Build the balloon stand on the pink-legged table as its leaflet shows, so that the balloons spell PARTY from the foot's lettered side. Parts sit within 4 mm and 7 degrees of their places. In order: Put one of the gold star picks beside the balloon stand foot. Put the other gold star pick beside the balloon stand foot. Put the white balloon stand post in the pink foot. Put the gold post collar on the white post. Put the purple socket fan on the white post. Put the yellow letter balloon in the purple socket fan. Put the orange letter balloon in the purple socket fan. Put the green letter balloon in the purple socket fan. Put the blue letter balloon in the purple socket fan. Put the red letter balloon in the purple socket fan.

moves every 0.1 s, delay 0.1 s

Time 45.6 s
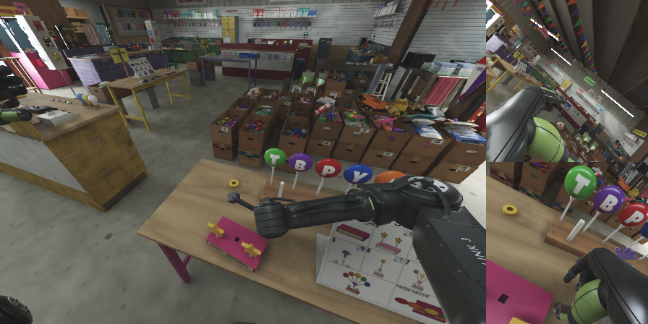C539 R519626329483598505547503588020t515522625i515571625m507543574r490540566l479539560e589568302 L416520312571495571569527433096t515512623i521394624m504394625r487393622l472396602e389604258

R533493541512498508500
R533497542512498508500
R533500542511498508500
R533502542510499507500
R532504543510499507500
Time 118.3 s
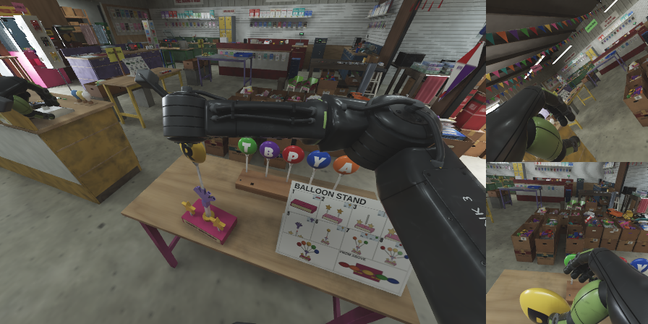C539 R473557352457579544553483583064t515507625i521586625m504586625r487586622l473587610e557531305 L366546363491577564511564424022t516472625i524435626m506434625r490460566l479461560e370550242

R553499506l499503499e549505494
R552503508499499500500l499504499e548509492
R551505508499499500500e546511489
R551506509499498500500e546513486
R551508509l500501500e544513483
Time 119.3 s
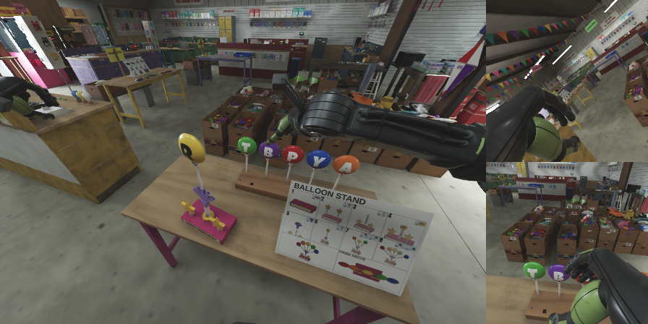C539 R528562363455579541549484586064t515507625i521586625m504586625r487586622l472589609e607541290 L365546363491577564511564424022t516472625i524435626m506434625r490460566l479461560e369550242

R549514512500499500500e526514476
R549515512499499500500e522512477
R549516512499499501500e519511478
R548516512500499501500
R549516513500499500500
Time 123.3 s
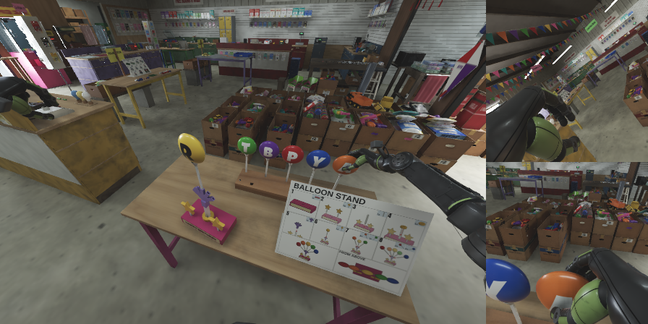C539 R614616395451579536543485589042t515515625i521572625m504572626r487572622l473572609e615573281 L365546363491577564511564424022t516472625i524435626m506434625r490460566l479461560e369550241

Rt500512498i500495499m500500499r500499500
R500498498t500515498i500494499m500500499r500499500
R500492499t500510499i500496500
R501484499t500508499i500496499m500498500e503488501
R501474499t500507499e504484500
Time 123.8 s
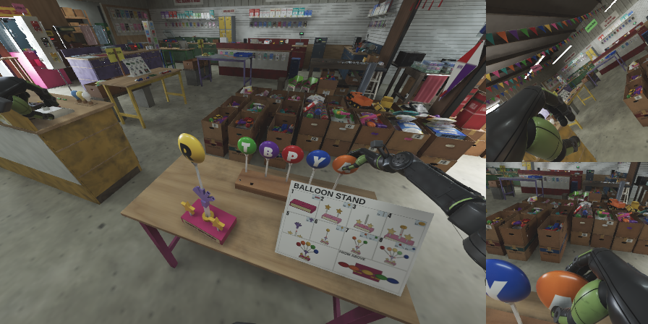C539 R614615395451579536543485589040t515517624i521572625m504572625r487571622l472569609e615572281 L365546363491577564511564424022t516472625i524435626m506434625r490460566l479461560e369550241

R499465499e505482499
R485462498500500499500
R470463496499500498500
R460466495499499496500
R456471493499499495500t500509499r500497499
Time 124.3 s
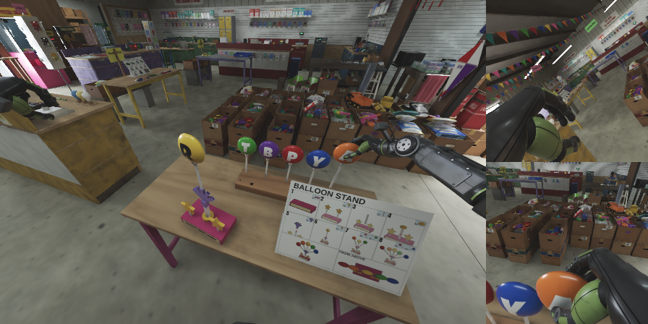C539 R607598395452580536542485589040t515517624i521572625m504572625r487570622l472569609e619561279 L365546363491577564511564424022t516472625i524435626m506434625r490460566l479461560e368550241

R453474491498499495500
R453476490498500496500
R453477489499500496500r501498499e495482505
R453479488499499495500
R452480487498499495500
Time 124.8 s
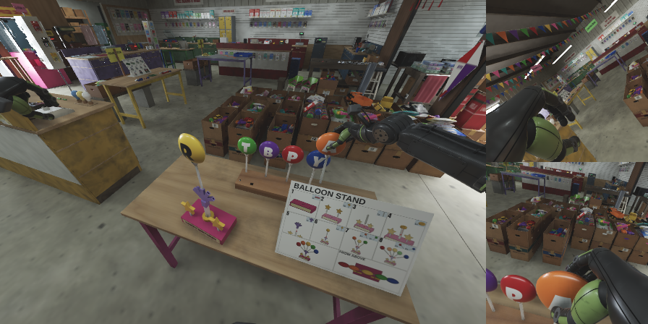C539 R583585390460585534540483590040t516517624i521572625m504572625r487570622l472569609e619550279 L365546363491577564511564424022t516472625i524435626m506434625r490460566l479461560e369550241

R451481486498499496500
R452482486499499496500r500499500e485485514
R452484485499499495500e483482514
R452485484498499495500
R454485484498499496500
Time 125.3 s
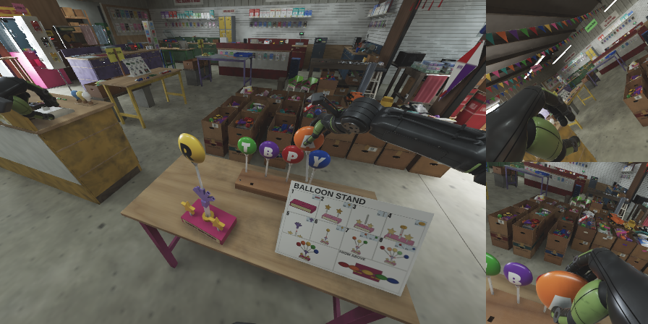C539 R556575382468589531537482591040t516517624i521572625m504572625r488570622l472569609e612542285 L365546363491577564511564424022t516472625i524435626m506434625r490460566l479461560e369550241

R458487485499499497500
R466490487499500497500
R475493489499500497500
R484495492
R493497496
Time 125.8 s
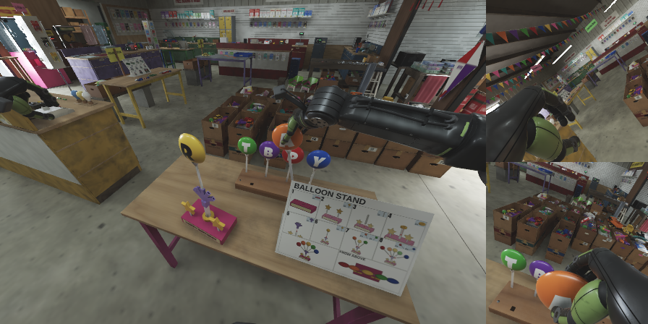C539 R536570375474592529536481592040t516517624i521572625m504572625r487570622l472569609e602536292 L365546363491577564511564424022t516472625i524435626m506434625r490460566l479461560e369550241

hold
hold
hold
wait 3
R502499499
hold
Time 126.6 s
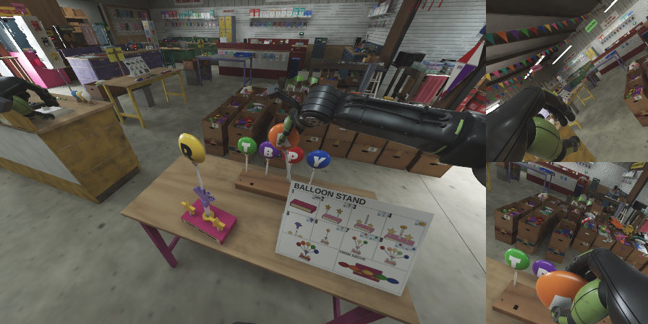C539 R534569374474592529535482592040t516517624i521572625m504572625r487570622l472569609e601536293 L365546363491577564511564424022t516472625i524435626m506434625r490460566l479461560e369550241

hold
hold
B500502499
B501508496
B502516492
B504525488
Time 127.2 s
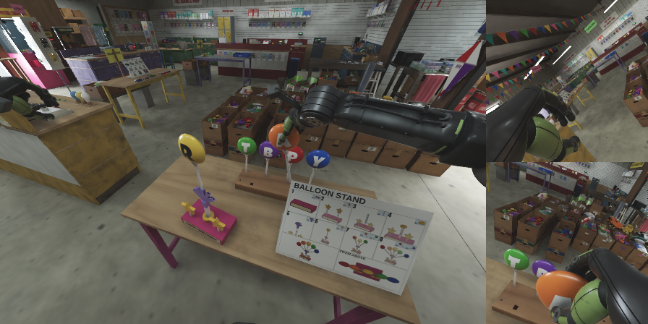C539 R533569374474592529536482592040t516517624i521572625m504572625r487570622l472569609e600536294 L365545363491577564511564424022t516472625i524435626m506434625r490460566l479461560e368550241

R496499500 B505534484
B506541481
B507546478
B508550476
Rt499509499i499496500r500498499 B508553474
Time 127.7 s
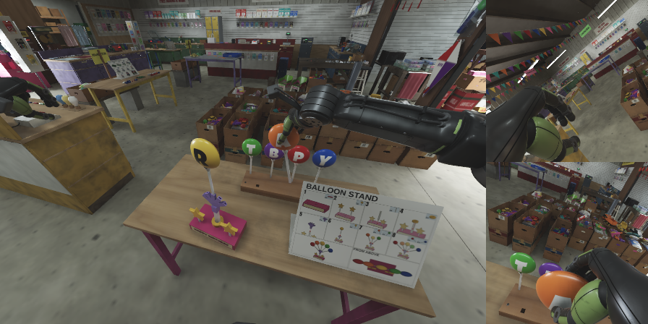C539 R534569375474592529535482592040t516517624i521572625m504572625r487570622l472569609e601536294 L365546363491577564512564424022t516472625i524435626m506434625r490460566l479461560e369550242

B509556473
B509557473
B508555474
B508553474
B508548476
